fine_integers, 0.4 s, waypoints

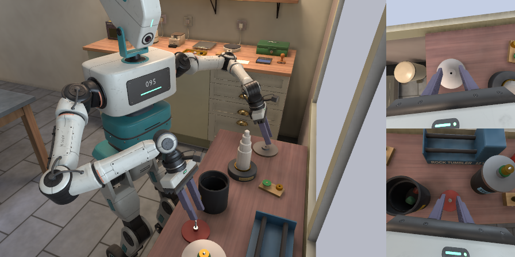R 505 -145 98, 40 9 -91, 21 -98 0, 34. L 454 422 70, 38 17 -91, 40 -91 0, 52. Base. Camera 888 -587 779, -57 63 -53, 74 67 0
50506,-14454,9799,-30110,-3212,-6506,3427,45398,42231,7019,-29254,-6187,-6280,5201,0,0,0

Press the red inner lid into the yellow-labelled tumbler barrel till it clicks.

50562,-14677,8925,-30127,-3079,-6543,3427,45410,42239,7012,-29256,-6190,-6279,5200,-13,4,1
